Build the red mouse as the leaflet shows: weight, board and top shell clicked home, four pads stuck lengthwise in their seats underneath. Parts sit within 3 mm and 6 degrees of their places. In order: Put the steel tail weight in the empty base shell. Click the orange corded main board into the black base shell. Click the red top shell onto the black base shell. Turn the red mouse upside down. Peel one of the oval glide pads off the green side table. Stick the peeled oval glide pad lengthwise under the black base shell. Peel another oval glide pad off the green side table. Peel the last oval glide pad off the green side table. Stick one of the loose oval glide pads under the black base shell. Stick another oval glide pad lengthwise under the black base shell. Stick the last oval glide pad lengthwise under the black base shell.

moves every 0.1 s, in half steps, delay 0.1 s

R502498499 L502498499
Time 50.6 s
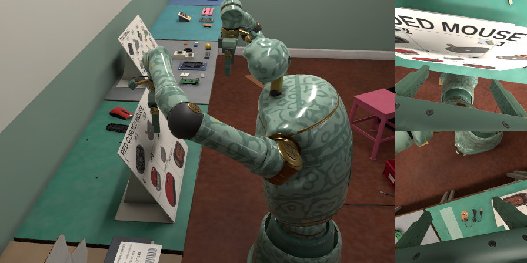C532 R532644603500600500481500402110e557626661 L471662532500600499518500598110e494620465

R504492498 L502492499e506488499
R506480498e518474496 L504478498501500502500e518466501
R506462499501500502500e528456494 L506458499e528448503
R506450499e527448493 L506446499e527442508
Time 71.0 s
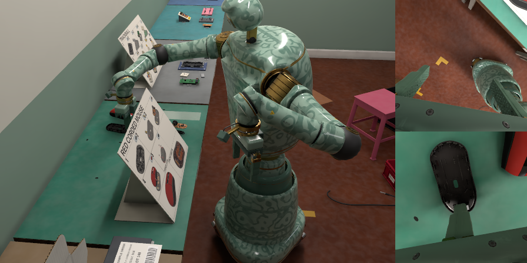C532 R426715609500600500530500595000e458657675 L536672483500600500467500594110e602646477

hold
R502500502
R500484502
R500468500
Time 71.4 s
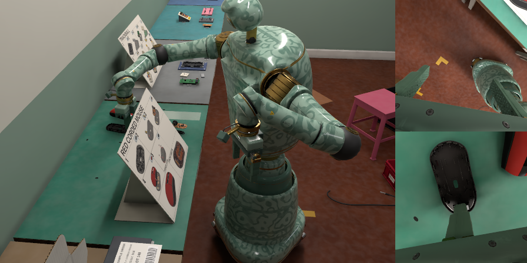C532 R426714609500600501530500595000e458657676 L535673483500600500467500594110e602646477

R502460500
R502474500
hold
hold
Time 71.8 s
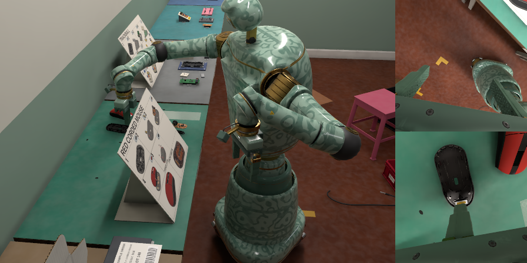C532 R426708610500600500530500595000e457654676 L535673483500600500467500594110e602646477

hold
R510484501500500500510
R524470505500502500521
R553472512
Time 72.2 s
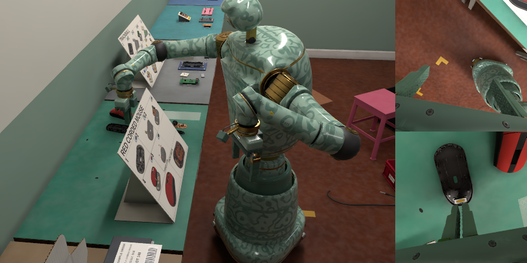C532 R427706610500600500530500595020e457653676 L535673483500600500467500594110e602646477

R580480519500502500515
R596488523
R602494526500502498515
R604496524
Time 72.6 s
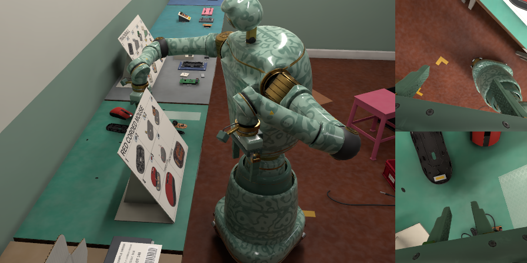C532 R444703614499600500531500595049e459652685 L535673483500600500467500594110e602646477

R604498524500502498503
R602502524
R594506523
R569516516
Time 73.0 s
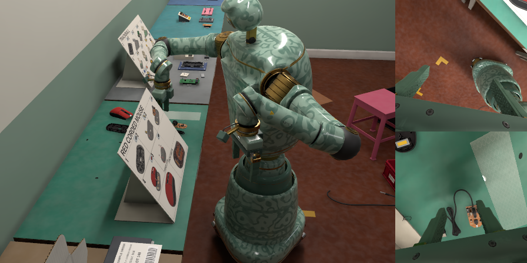C532 R466703620499600500532500595054e461654692 L535673483500600500467500594110e602646477

R539524508
R518518504
R506506501
hold
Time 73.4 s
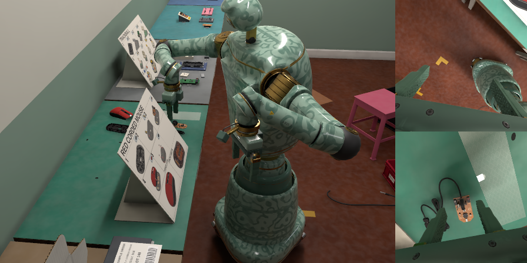C532 R474707621500600501532500595054e463657693 L535673483500600500467500594110e602646477

hold
R502522500500502500496
R504542500500502500492
R506546501
R504536500
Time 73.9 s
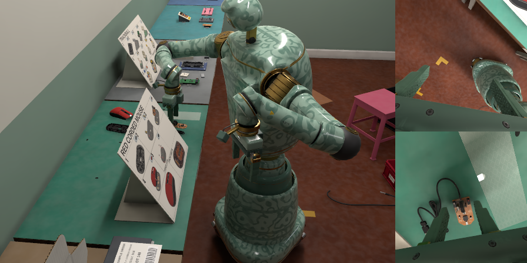C532 R474711621500600501533499594046e463660693 L535673483500600500467500594110e602646477

R502520500
R500506500498500500480
hold
hold
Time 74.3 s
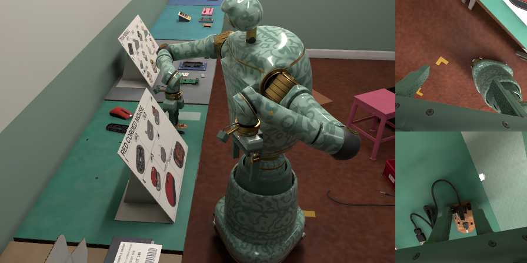C532 R474716621500600500533500594034e464663694 L535673483500600500467500594110e602646477

hold
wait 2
R500480500
R496458502
R477440503
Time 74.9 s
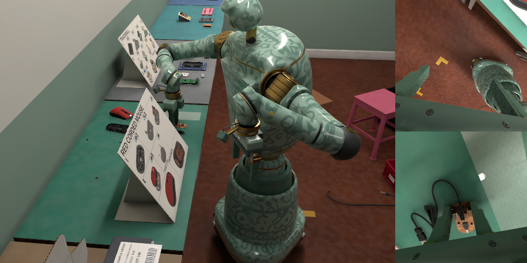C532 R474715621500600500533500594034e464662694 L535673483500600500467500594110e602646477

R455432505
R427448508502498500500
R406470509
R398488511
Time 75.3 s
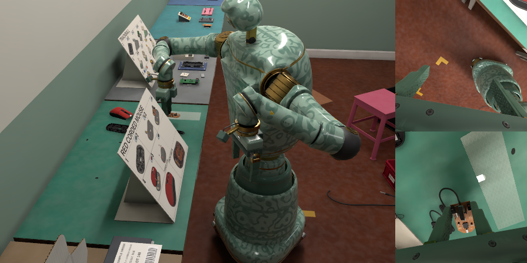C532 R465702622500600500533500595034e463654695 L535673483500600500467500594110e602646477

R398496513500498502500
R398498513
R398498511
R396502510
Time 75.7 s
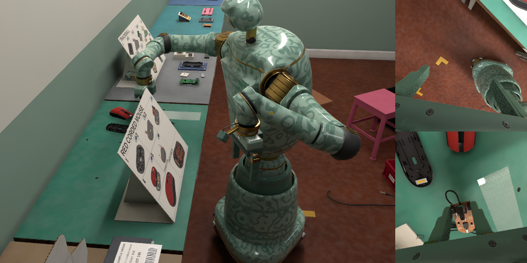C532 R442700624501600500532500595034e462650695 L535673483500600500467500594110e602646477

R394502512500498502500
R396506512
R408514510
R437526507
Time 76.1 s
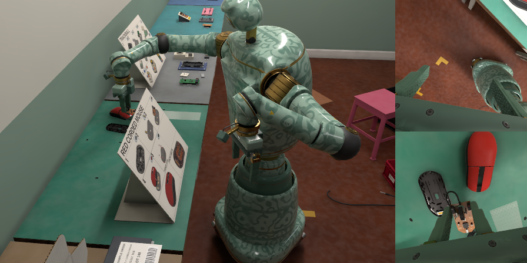C532 R420701626501600500531500595034e459648688 L535673483500600500467500594110e602646477

R467532504
R488522503502498502500
hold
hold
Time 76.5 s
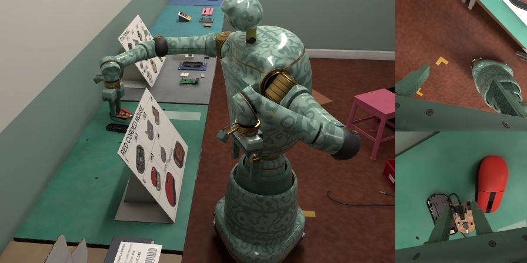C532 R410706627500600500530500595034e458650683 L535673484500600500467500594110e602646477

hold
R484500496500502500500
R469502486500504500500
R472506465500504500500
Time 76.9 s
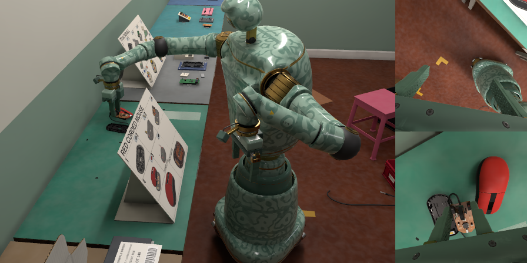C532 R409706627500600500531500595034e458650682 L535672484500600500467500594110e602646477

R482510448500504502500
R493516457
R499520476
R501520492
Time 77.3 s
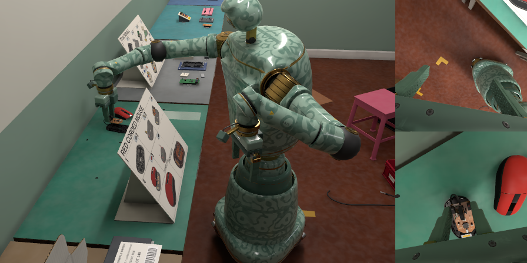C532 R405708618500600500533500594034e456651670 L535673483500600500467500594110e602646477

R502514498
R502512500
R502510500
hold
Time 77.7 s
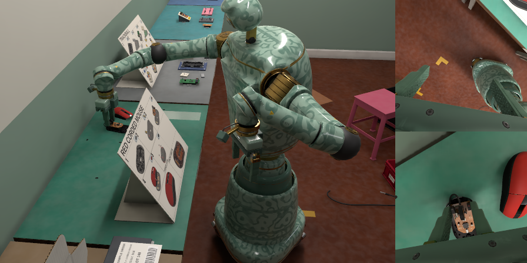C532 R405711617500600500533500594034e456653669 L535673483500600500467500594110e602646477

R500500500
hold
hold
R502500500500500500510
hold
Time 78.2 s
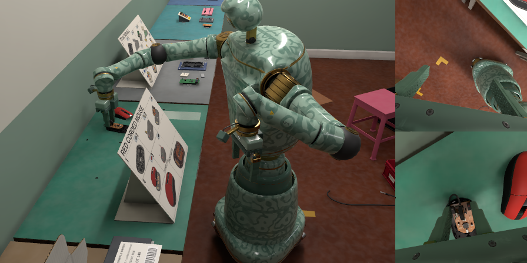C532 R405713617500600500533500594034e456654669 L535673483500600500467500594110e602646477

hold
hold
R500496500
R500488500
R500478500
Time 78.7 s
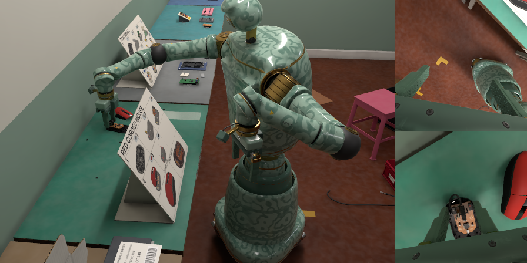C532 R405713617500600500533500594044e456654669 L535673483500600500467500594110e602646477

R500474502
R504476500
R515486496
R525498491
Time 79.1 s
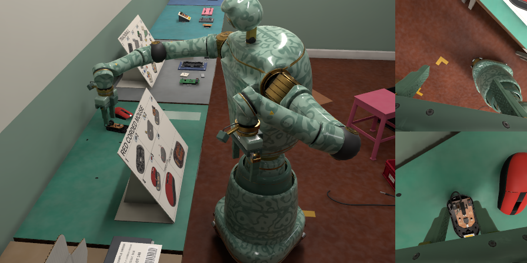C532 R405708617500600500533500594044e456651670 L535673483500600500467500594110e602646477

R531504489
R529504489
R519502494
R508500499500500500460
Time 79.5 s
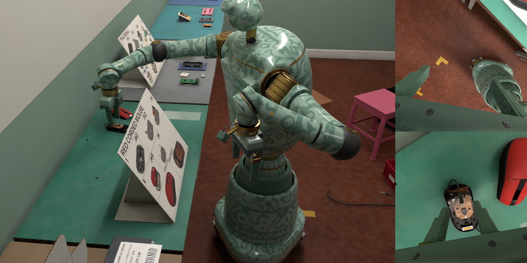C532 R411708615499600500533500594044e456652672 L535673483500600500467500594110e602646477

R502498500500500500460
R500498500500500500474
hold
hold
